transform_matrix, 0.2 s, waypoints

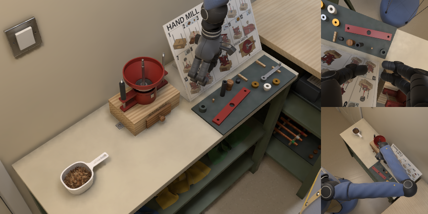R 614 -339 137, -1 2 -100, -1 100 2, 32, tips 0 -28 158, 15 26 160, -15 26 160. Base. Camera 243 515 1095, 34 -53 -78, -84 -55 0
matrix: -1.000 -0.010 -0.007 0.614 -0.010 1.000 0.025 -0.339 0.007 0.025 -1.000 0.137; gripper: 0.032; thumb: 0.000 -0.028 0.158; index: 0.015 0.026 0.160; middle: -0.015 0.026 0.160
base: 0.000 0.000 0.000

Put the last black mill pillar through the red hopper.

matrix: -0.993 0.122 -0.002 0.586 0.121 0.992 0.019 -0.376 0.004 0.019 -1.000 0.110; index: 0.015 0.027 0.160
